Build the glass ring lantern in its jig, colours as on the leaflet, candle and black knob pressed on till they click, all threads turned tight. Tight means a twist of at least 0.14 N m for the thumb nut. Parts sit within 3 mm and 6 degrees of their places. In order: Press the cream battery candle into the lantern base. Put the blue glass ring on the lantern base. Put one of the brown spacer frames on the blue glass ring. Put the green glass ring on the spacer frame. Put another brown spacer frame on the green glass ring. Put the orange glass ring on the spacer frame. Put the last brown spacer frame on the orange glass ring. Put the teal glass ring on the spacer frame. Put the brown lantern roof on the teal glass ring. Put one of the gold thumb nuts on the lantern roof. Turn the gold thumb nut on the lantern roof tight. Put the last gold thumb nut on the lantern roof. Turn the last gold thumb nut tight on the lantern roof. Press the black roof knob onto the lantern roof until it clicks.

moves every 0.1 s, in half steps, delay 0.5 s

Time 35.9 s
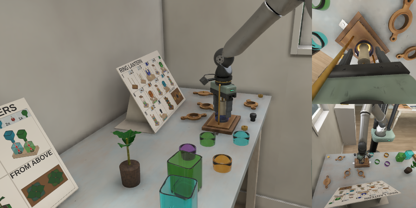C520 R561611510500600500460500592070e612493464

R479444515500512500500e494492490
R459458529498522500500
R445466542500530500516
R438474548500534500500
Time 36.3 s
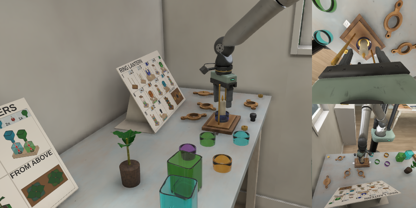C520 R561595510500600500460499592070e615486457

R440482544500536500500
R447498542500538500500
R449516538500536500500
R457538533500536500500
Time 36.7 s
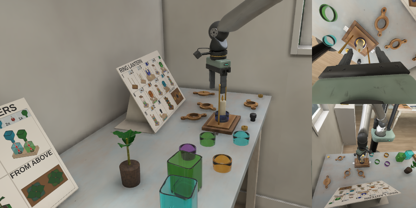C520 R553584516500600500475500597084e611487458

R467554525502536500500
R477566517502536500500
R486574512502536500500
R492584508502534500500
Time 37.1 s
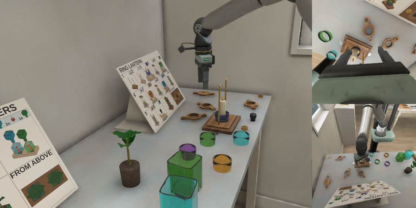C520 R541584525500600500502500600086e600495464

R494588504500530500500
R498572502500520502500e491534520
R500550500e499524516
R502526500
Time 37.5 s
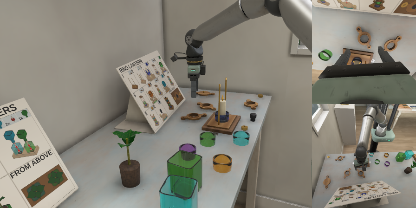C520 R535597530500600500530500595086e592504469

R498512500
hold
R500500500
hold
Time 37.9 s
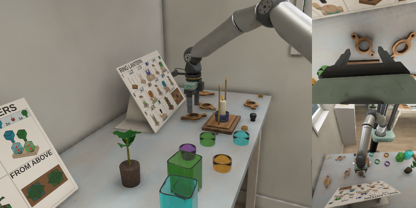C520 R535613530500600500544500590086e590511472

hold
R500518500
R500534498500502500500
R500532498
R500520498
R500510500
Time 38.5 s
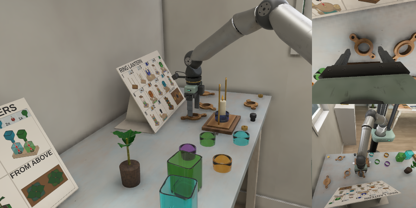C520 R535615530500600500544500590086e589512473

R500506500
hold
R500502500500500500473
hold
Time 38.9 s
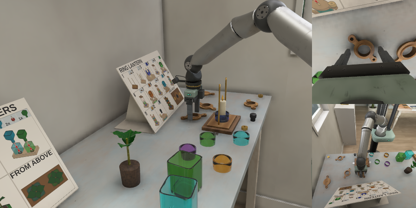C520 R535620530500600500545500589086e588515474

hold
hold
hold
R500500500500500500493
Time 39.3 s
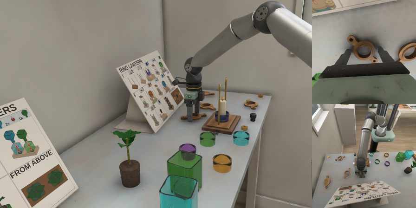C520 R535621530500600500545500589083e588515474

R500500500500500500504
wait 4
R500480500500498500500
R502456500500494500500
R504432498500486500500
R508418494500478498500
R512412488500470498500
R519414485498466500500
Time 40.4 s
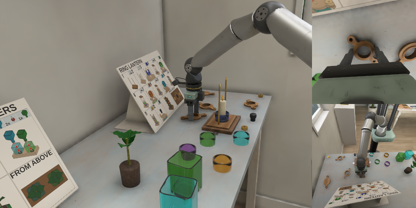C520 R535621530500600500545500590064e588514474

R525422483498466500500
R529428479500466500500
R531432475500466500500e543456473
R537436473498466500500
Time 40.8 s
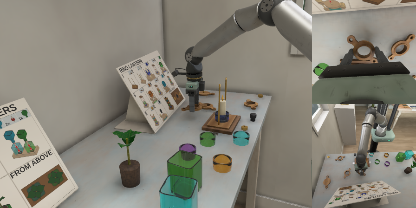C520 R536605529500600501532499595064e593505469

R541438471498466500500
R543440467500466500500
R549440464500466500500
R551444460500466500500
